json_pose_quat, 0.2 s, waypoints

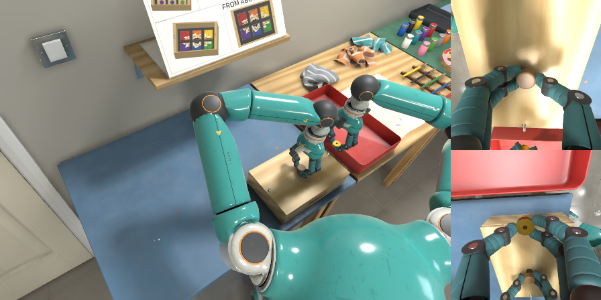R 471 -124 110, 1 0 -100, -87 -49 0, 17, tips 0 -20 146, 12 16 146, -12 12 147. L 394 10 87, -3 2 -100, 88 48 -1, 18, tips 0 20 144, 12 -15 146, -12 -15 146. Base. Camera -139 320 862, 62 -8 -78, -8 -100 3
{"right": {"position": [0.471, -0.124, 0.110], "rotation": [0.001, -0.864, 0.503, -0.003], "gripper": 0.017, "thumb": [0.000, -0.020, 0.146], "index": [0.012, 0.016, 0.146], "middle": [-0.012, 0.012, 0.147]}, "left": {"position": [0.394, 0.010, 0.087], "rotation": [0.018, -0.511, -0.859, -0.002], "gripper": 0.018, "thumb": [0.000, 0.020, 0.144], "index": [0.012, -0.015, 0.146], "middle": [-0.012, -0.015, 0.146]}, "base": [0.000, 0.000, 0.000]}

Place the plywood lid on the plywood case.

{"right": {"position": [0.463, -0.111, 0.105], "rotation": [0.001, -0.864, 0.503, -0.002], "gripper": 0.002, "thumb": [0.000, -0.012, 0.143], "index": [0.012, 0.011, 0.144], "middle": [-0.012, 0.006, 0.145]}, "left": {"position": [0.394, 0.010, 0.084], "rotation": [0.019, -0.511, -0.859, -0.003], "gripper": 0.003, "thumb": [0.000, 0.002, 0.137], "index": [0.012, -0.004, 0.142], "middle": [-0.012, -0.001, 0.140]}}
